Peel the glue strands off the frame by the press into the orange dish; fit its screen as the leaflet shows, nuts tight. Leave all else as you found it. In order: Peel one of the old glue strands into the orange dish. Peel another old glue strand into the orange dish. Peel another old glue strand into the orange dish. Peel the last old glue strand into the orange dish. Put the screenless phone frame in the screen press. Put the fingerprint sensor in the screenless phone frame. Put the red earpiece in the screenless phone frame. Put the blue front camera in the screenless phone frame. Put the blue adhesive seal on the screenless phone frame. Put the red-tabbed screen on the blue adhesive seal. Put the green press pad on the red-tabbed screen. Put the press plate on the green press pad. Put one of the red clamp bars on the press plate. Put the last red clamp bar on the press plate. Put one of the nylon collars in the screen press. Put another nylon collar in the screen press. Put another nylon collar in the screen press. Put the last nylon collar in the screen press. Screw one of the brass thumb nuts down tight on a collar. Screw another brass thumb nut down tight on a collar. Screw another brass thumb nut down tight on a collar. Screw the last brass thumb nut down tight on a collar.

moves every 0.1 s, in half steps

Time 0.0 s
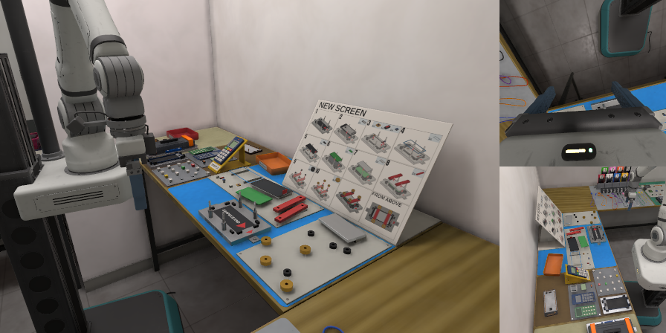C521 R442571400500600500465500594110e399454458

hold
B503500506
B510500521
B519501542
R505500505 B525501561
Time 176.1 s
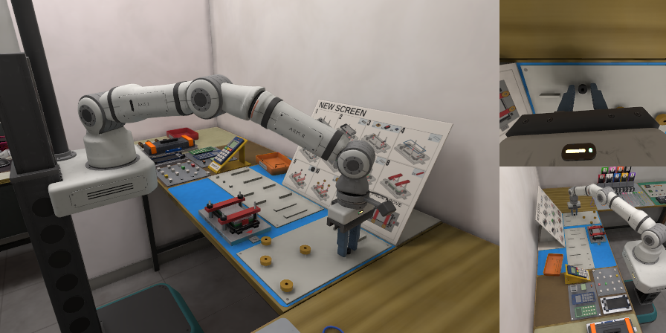C521 R555618412500600500420500440030e476531453

hold
hold
hold
R500500500500500500483
hold
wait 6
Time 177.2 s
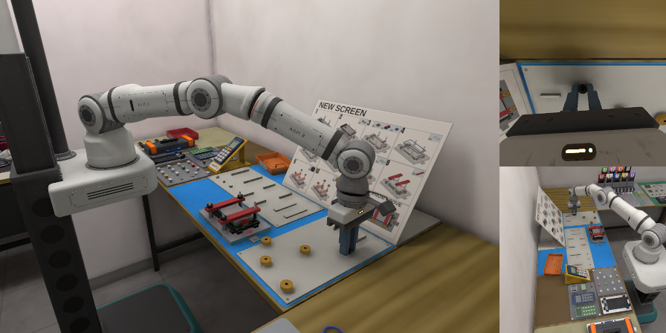C521 R555618412500600500420500440017e476531453

R498480502
R491460506
R467450522
R439456541
R418462555500502500500
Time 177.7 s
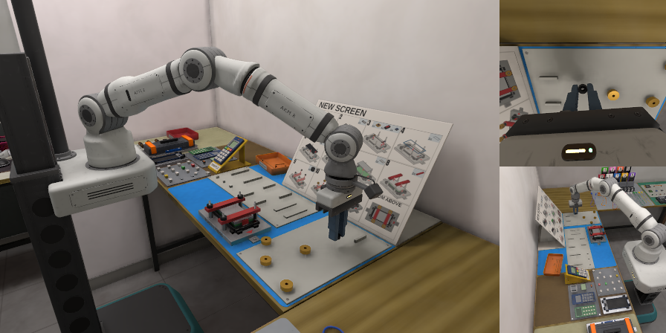C521 R547609418501600500420500440017e473514455

R411468562
R408476564
R408478564502502502500
R408476564
R408476564
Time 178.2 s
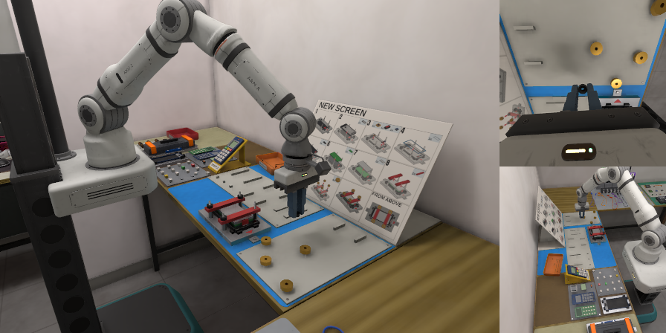C521 R525603433501600500419501441017e461487463

R410476564500502500500
R410478564
R413480561502502502500
R420488556502502502500
R443504540
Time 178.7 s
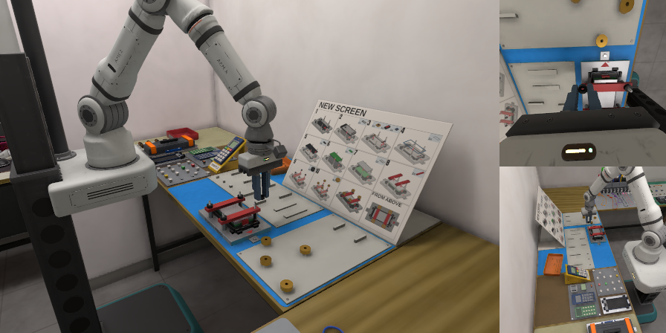C521 R504599448501600500418501442017e448471472

R467518524
R486518508
hold
R500500500
hold
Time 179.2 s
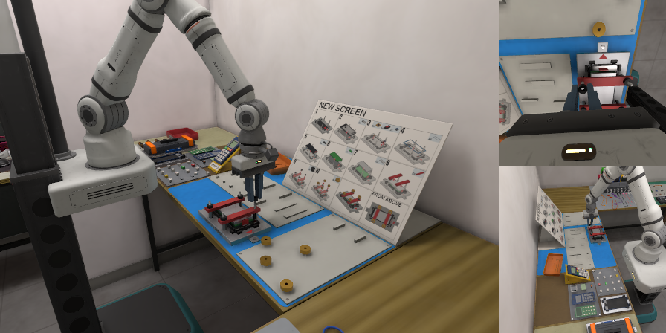C521 R501601450501600500418501442017e447470473

hold
R500502500
R500506500
R500510500
R500510500
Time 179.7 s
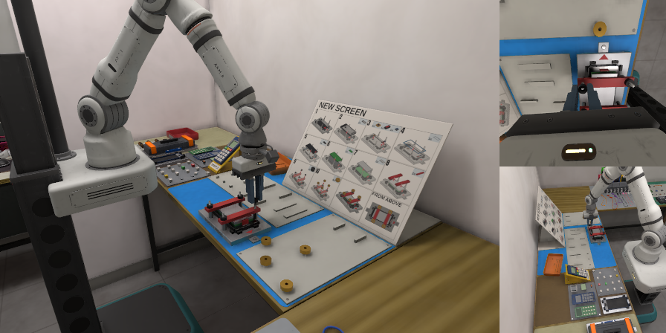C521 R501603450501600500418500442017e448470473

R500510500
R500510500
R500512500
R500510500
R500510500
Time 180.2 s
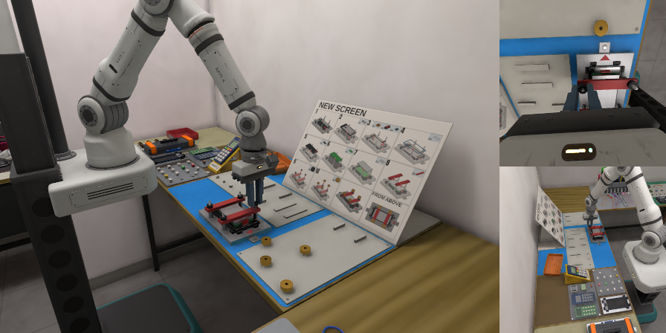C521 R501605450501600500418500442017e450472472

R500510500
R500512500
R500512500
R500508500
hold
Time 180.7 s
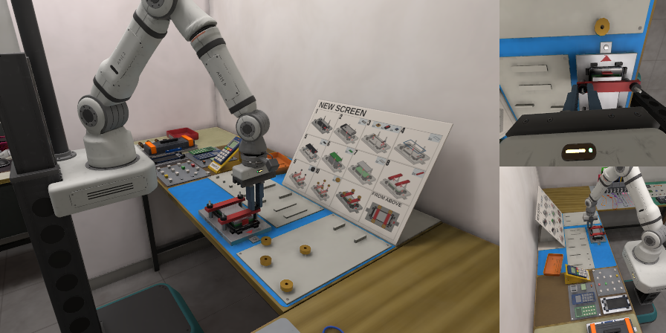C521 R501608450501600500418500442017e451473471

hold
R500500500500500500510
hold
hold
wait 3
R500480500
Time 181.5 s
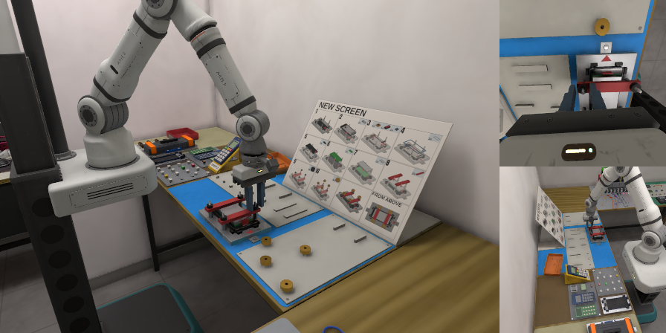C521 R501608450500600500418500442027e451474471

R501462494500502500511
R506450471500504500500
R511458443500506500500
R518486418500510500500
R520516406500512500500
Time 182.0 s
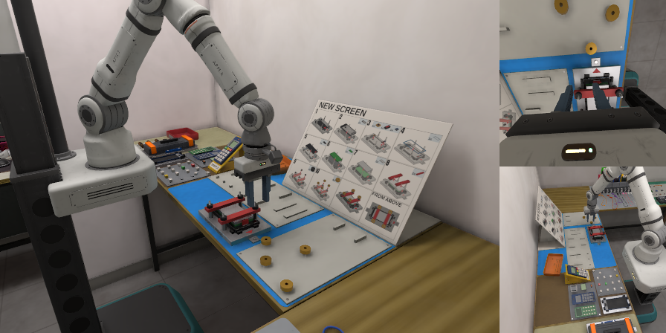C521 R504600439501600500415501447038e447471468

R520536406500514500500
R519542414500512500500
R513542443498508500500
R506538471
R502524490
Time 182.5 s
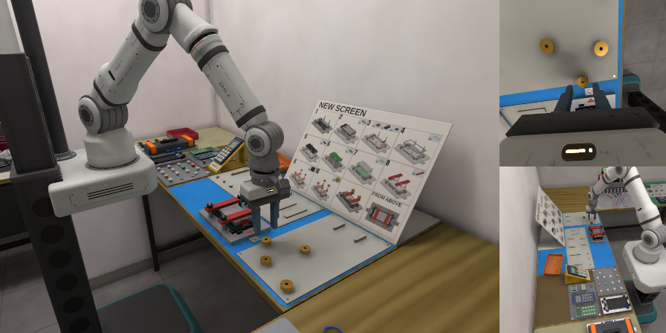C521 R507610423500600500412500453038e453482457

R500508498500500500500
hold
hold
R500500500
R500508500
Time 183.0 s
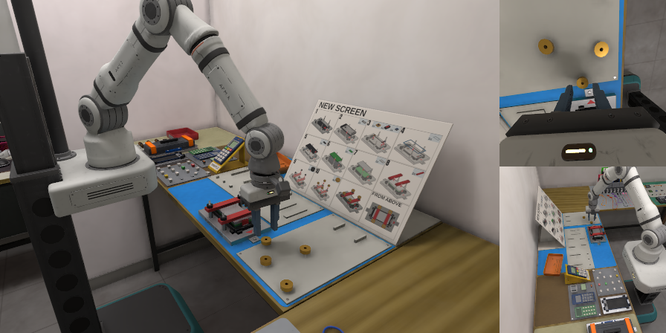C521 R507610423500600500412500453038e454483457

R500524500
R502536500
R500540500
R500530500
hold
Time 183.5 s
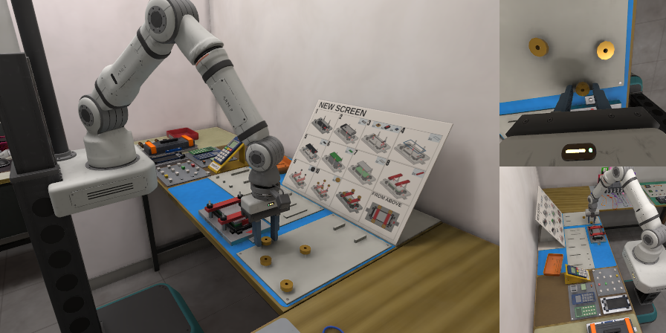C521 R507618423500600500412500453038e457487455

R500504500
hold
hold
R500500500500500500481
hold
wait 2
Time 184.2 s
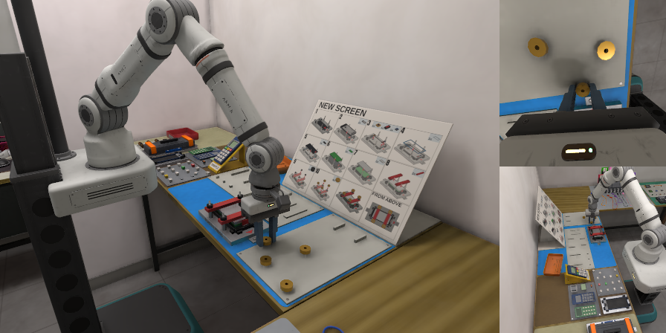C521 R507618423500600500412500453027e457488455

hold
hold
R500498500500500500492
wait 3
R500482502
R498462508
R493446523500490500500
